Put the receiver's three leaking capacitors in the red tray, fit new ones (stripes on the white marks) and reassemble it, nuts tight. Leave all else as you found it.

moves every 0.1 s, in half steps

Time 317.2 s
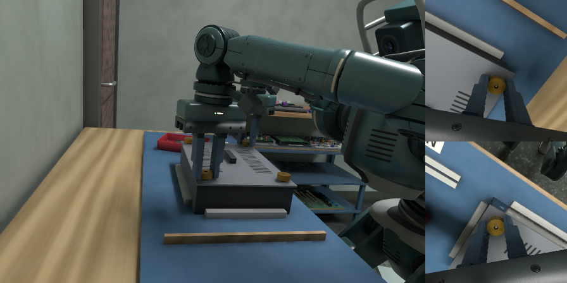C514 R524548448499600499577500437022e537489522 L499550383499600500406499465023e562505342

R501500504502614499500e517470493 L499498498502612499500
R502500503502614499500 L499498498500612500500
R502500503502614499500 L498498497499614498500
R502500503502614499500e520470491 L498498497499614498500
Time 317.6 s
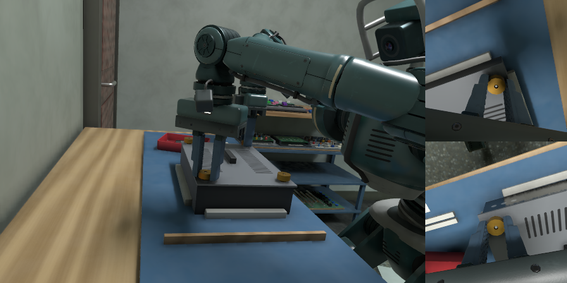C514 R524548448499600499503500400022e541483521 L499550383500600501412500547023e561508342

R502500503502612499500 L498498497500612500500
R502500503502612499500 L498498497500612500500e498500501
R502500503502614499500 L496498498498612501500
R502500503502614499500e527464483 L496498498498614501500
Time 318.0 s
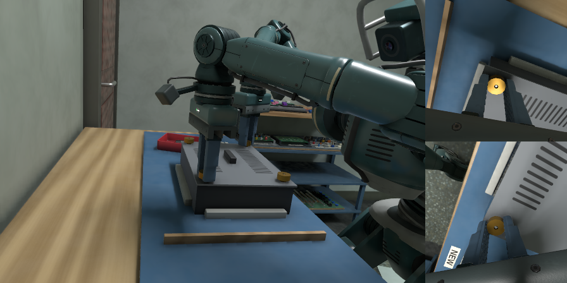C514 R524548448499600500428499430022e545477518 L499550382501600500476500597023e561509342

R501500504502614499500 L496498498498616501500
R500500503502610499500 L496498498498610501500
R500500503502574499500 L499498498500572500500
L502498499500528500500
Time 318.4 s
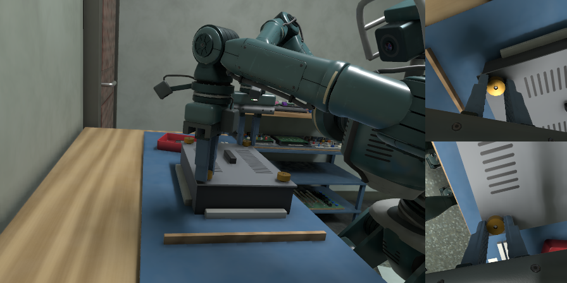C514 R524548448500600500401500483023e550471515 L499550383501600500536499593023e560510342

hold
hold
R500500500500506500510 L500498497498502501510
R500500500500504500507 L500498497498502501507
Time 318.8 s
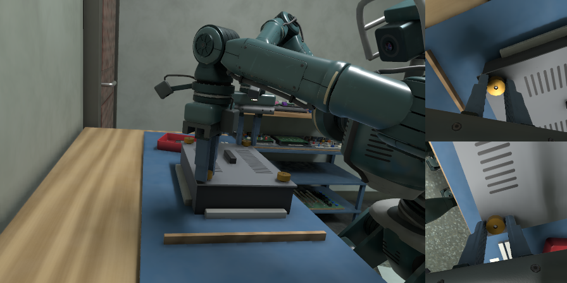C514 R524548448500600499401500485032e550471515 L499550382500600500537500593028e560511342

hold
hold
R500500500500480500507 L500500503500480500507
R500500500500444500500 L500500503500442500500
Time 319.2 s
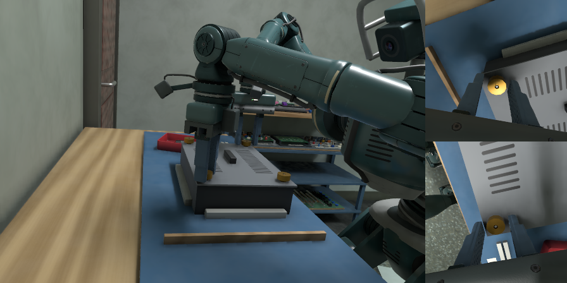C514 R524548448500600500404500474037e550471515 L499549382500600500526500597037e560510342

R500500500500418500500 L500500500500416500500
R500500500500410500500 L500500500500410500500
R500500500500408500500e482524513 L500500500500408500500
R500500500500408500500 L500500500500408500500e503488500
